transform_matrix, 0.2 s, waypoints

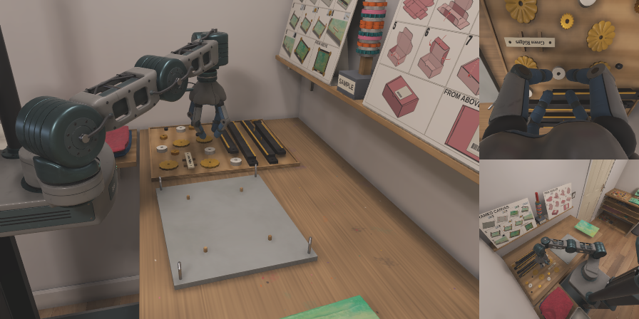R 448 248 83, 0 0 -100, 70 71 0, 41, tips 0 -30 157, 31 0 157, 0 31 157, -31 0 157. Base. Camera 280 -845 520, 21 87 -44, 97 -24 1
matrix: -0.710 0.704 -0.002 0.448 0.704 0.710 -0.003 0.248 -0.001 -0.003 -1.000 0.083; gripper: 0.041; thumb: 0.000 -0.030 0.157; index: 0.031 0.000 0.157; middle: 0.000 0.031 0.157; ring: -0.031 0.000 0.157
base: 0.000 0.000 0.000

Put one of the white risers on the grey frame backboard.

matrix: -0.710 0.704 -0.001 0.448 0.704 0.710 -0.002 0.249 -0.001 -0.002 -1.000 0.057; gripper: 0.043; thumb: 0.000 -0.031 0.157; index: 0.032 0.000 0.157; middle: 0.000 0.032 0.157; ring: -0.032 0.000 0.157
